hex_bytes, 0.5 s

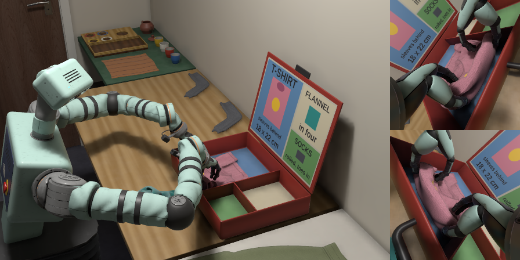R 20 1046 1429, -5 100 3, 71 2 71, 41, tips 13 13 104, 18 66 105, 3 66 105. L -26 1044 1543, -3 100 -5, -100 -3 0, 41, tips 13 -12 104, 17 -66 106, 4 -66 105. Base. Camera 1882, -1 51 86, 100 2 0

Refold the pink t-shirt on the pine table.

7FD81F7E08008008007E08008008008008008008008008007FA7E47EB800800800804800800800800800800800800800800800800
